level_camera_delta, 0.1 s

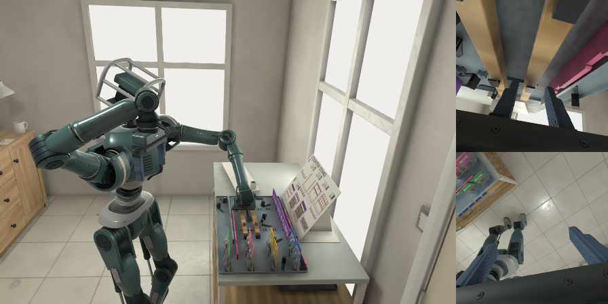R -214 424 873, 1 100 0, -33 0 -94, 110. L 99 885 1383, -3 74 67, -100 0 -5, 40. Base. Camera 933, 1 38 92, 100 -3 0

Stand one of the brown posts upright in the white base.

R500500500 L499512511500499500500 B500500500
